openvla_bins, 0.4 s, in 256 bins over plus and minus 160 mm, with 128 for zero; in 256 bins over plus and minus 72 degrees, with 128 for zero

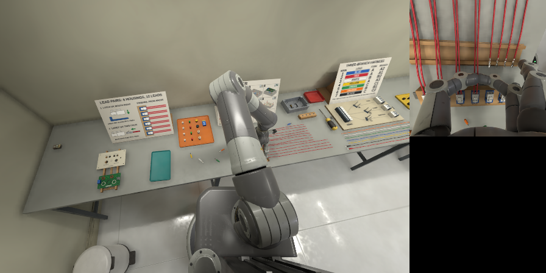R 331 69 1082, 4 59 81, 18 79 -58, 0, tips 0 -9 158, 30 94 176, 0 8 161, -30 95 177. Base. Camera 986, 0 -53 -85

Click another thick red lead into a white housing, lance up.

124 129 128 128 128 128 0 128 128 128 128 128 128 128 128 128 128 128 128 128 128 128
